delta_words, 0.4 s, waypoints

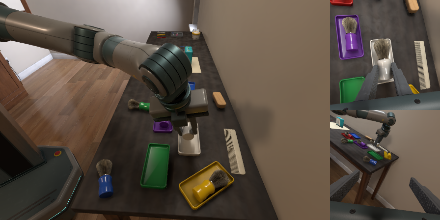R -455 245 -5, 88 31 36, 44 -23 -87, 128. L 67 365 336, 26 92 31, 97 -24 -8, 32. Camera 439, 0 65 76, 100 1 0

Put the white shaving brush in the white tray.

R right 0 tipaway 0 L right 8 down 30 near 1 close 32
